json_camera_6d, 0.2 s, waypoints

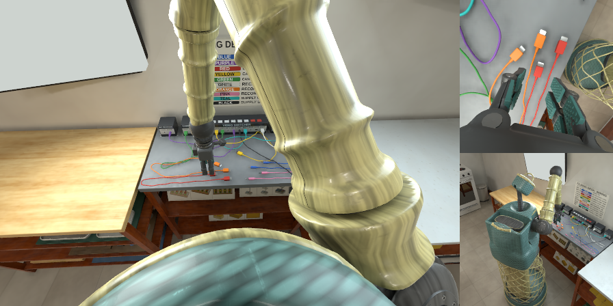R -97 59 788, 0 65 76, 8 75 -65, 50. Base. Head -24 49. Camera 702, 0 -66 -75
{"arm": {"position": [-0.097, 0.059, 0.788], "rotation": [0.996, -0.064, 0.055, 0.085, 0.753, -0.652], "gripper": 0.050}, "base": [0.000, 0.000, 0.000], "head": [-0.415, 0.851]}

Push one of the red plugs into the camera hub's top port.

{"arm": {"position": [-0.097, 0.068, 0.800], "rotation": [0.996, -0.066, 0.057, 0.087, 0.752, -0.653], "gripper": 0.028}, "base": [0.000, 0.000, 0.000], "head": [-0.415, 0.851]}
